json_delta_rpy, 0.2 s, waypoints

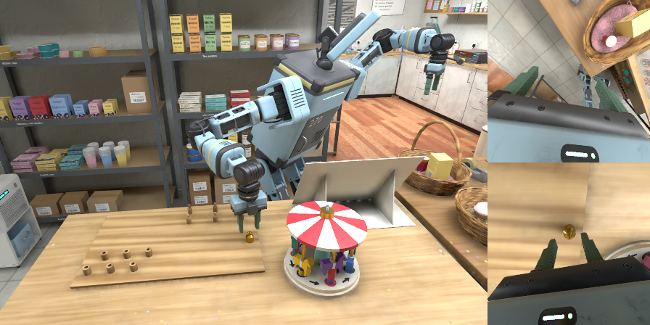R 216 -606 73, 0 0 -100, 46 89 0, 46. L 422 418 380, 0 0 -100, 0 -100 0, 110. Base. Camera 808 -1224 727, -63 64 -44, 72 69 -2

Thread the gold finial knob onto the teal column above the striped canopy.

{"right": {"position": {"x": 0.6, "y": 0.0, "z": -1.8}, "rotation": {"roll": 0.0, "pitch": 0.0, "yaw": -0.1}}, "left": {"position": {"x": 0.0, "y": 0.0, "z": -0.2}}}
